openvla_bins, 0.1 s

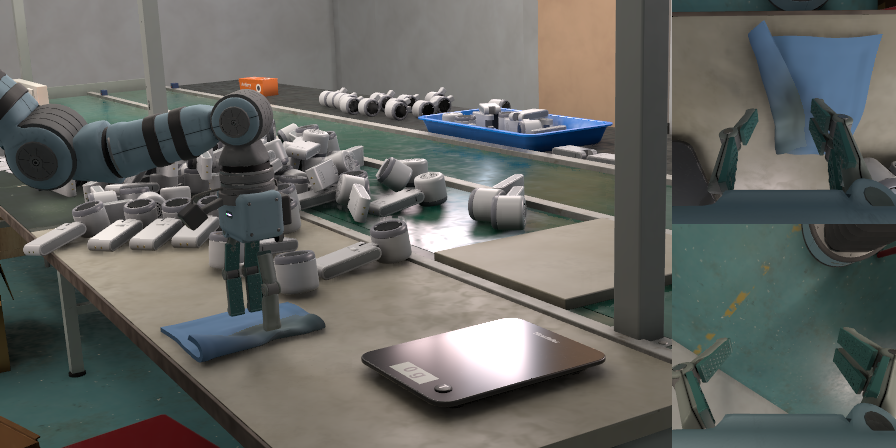R -326 210 570, 6 97 23, 29 -24 93, 120. L -94 102 1214, 6 97 23, -46 -18 87, 66. Camera 1163, -6 -97 -23

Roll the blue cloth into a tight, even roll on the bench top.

128 128 128 128 128 128 255 128 133 130 128 128 128 141
